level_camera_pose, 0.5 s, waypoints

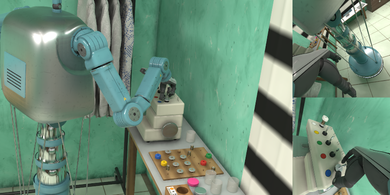R 147 779 1806, 0 100 0, 63 0 78, 19, tips 17 23 107, 17 69 108, 7 45 63. L -458 924 1982, -7 100 6, -62 -9 78, 96, tips 15 12 123, 21 -106 124, 4 -106 125. Base. Camera 1752, 3 40 92, 100 -6 0
R537695701500600500563500578019t500500500i500500500m500500500 L386731745493600506438491578096t500500500i500500500m500500500 B500500500

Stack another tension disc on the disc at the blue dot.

R542682684501600500563499578019t500501500m500499509
